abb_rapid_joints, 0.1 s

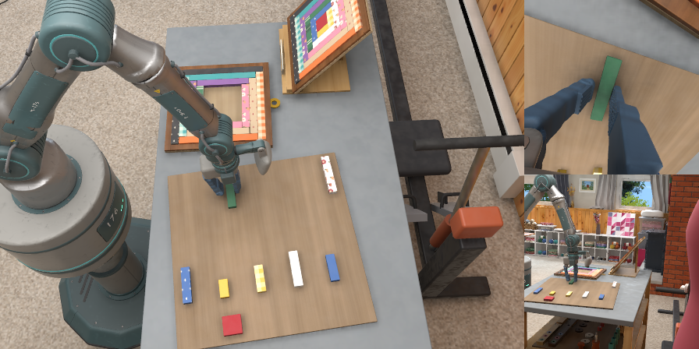R joints -13 33 124 1 18 84, 476 106 24, 7 2 -100, 94 32 8, 28. Torso joints 220. Base. Camera 693 -458 1163, -12 47 -88, 98 18 -4
MoveAbsJ [-13.2,33.3,124.1,1.0,18.1,83.5], vmax, fine, tool0;
g_MoveTo 28.3;
Set_torso [220.1];
Set_base [0.0,0.0,0.0];

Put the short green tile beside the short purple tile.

MoveAbsJ [-13.2,33.5,124.2,1.0,17.7,83.5], vmax, fine, tool0;
